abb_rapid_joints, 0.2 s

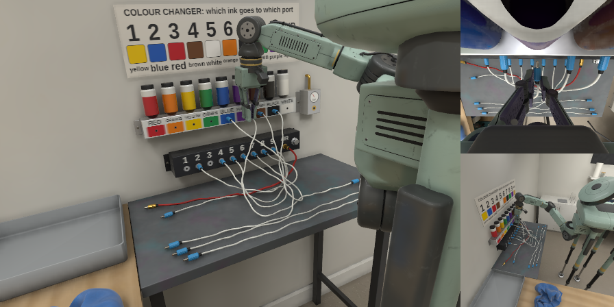R joints 51 111 -67 88 105 -105 43, 754 -23 242, 16 1 -99, 0 -100 -1, 12. Torso joints 583. Base. Camera -10 360 416, 88 -35 -33, -40 -91 -8
MoveAbsJ [50.9,110.6,-67.5,88.2,105.1,-105.0,43.4], vmax, fine, tool0;
g_MoveTo 11.6;
Set_torso [582.6];
Set_base [0.0,0.0,0.0];

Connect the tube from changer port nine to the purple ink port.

MoveAbsJ [50.3,110.7,-67.7,87.1,104.8,-105.1,42.8], vmax, fine, tool0;
g_MoveTo 0.0;
